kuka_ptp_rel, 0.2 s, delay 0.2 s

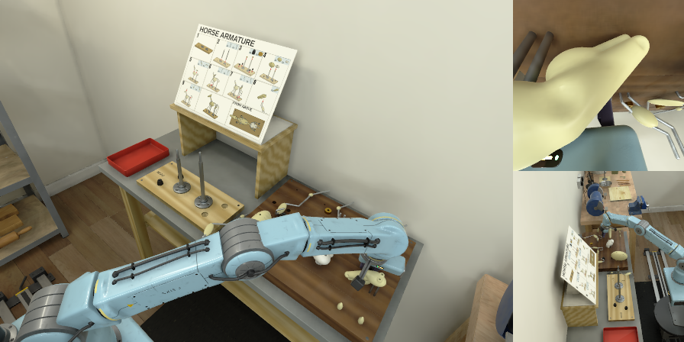R joints 39 64 1 38 -11 82 -81, 659 -432 19, 26 7 -96, -25 97 0, 21. Torso joints 462. Base. Camera 65 -464 714, 64 46 -61, 62 -78 6

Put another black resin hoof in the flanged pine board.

PTP_REL {A1 -0.22, A2 -1.01, A3 -0.33, A4 -1.16, A5 -0.87, A6 2.66, A7 -0.47}
GRIP(0.5)
